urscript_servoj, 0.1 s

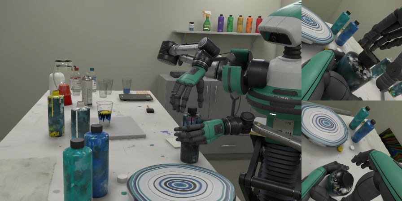R joints 147 76 -121 137 77 -83 71, 407 -243 195, 0 0 -100, 98 -20 0, 94, tips 15 -7 124, 21 102 125, 4 103 125, -12 101 122, -28 100 104. L joints 49 8 -78 107 -19 -47 147, 410 -266 119, 13 -98 -17, -99 -13 1, 95, tips 15 9 124, 21 -102 125, 4 -101 125, -13 -103 122, -27 -99 105. Torso joints 267. Camera 1379 197 433, -83 -52 -20, -53 85 3
servoj([2.5674, 1.3326, -2.1112, 2.3942, 1.3404, -1.4426, 1.2358]) # right
rq_move(4) # right
set_thumb([0.015, -0.007, 0.124]) # right
set_index([0.021, 0.102, 0.125]) # right
set_middle([0.004, 0.103, 0.125]) # right
set_ring([-0.012, 0.101, 0.122]) # right
set_little([-0.028, 0.100, 0.104]) # right
servoj([0.8624, 0.1469, -1.3626, 1.8589, -0.3307, -0.8270, 2.5645]) # left
rq_move(2) # left
set_thumb([0.015, 0.009, 0.124]) # left
set_index([0.021, -0.102, 0.125]) # left
set_middle([0.004, -0.101, 0.125]) # left
set_ring([-0.013, -0.103, 0.122]) # left
set_little([-0.027, -0.099, 0.105]) # left
set_torso([0.267])

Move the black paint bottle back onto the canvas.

servoj([2.5390, 1.4601, -2.0796, 2.3641, 1.4382, -1.2900, 0.7841]) # right
rq_move(5) # right
set_index([0.021, 0.101, 0.125]) # right
set_middle([0.004, 0.101, 0.125]) # right
rq_move(0) # left
set_thumb([0.015, 0.011, 0.123]) # left
set_index([0.022, -0.104, 0.124]) # left
set_middle([0.004, -0.106, 0.125]) # left
set_ring([-0.013, -0.106, 0.122]) # left
set_little([-0.028, -0.103, 0.103]) # left
